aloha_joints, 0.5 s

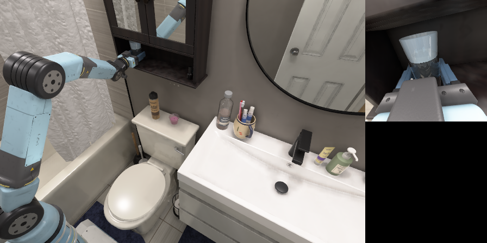R joints 8 30 25 97 15 -37 -24, 1035 122 41, 100 7 0, 7 -100 0, 62. Camera 220 -654 566, 61 36 -70, 51 -86 0
[0.148, 0.525, 0.429, 1.685, 0.264, -0.645, -0.421, 0.66]

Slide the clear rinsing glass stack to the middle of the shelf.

[0.264, 0.534, 0.454, 1.676, 0.110, -0.607, -0.313, 0.60]
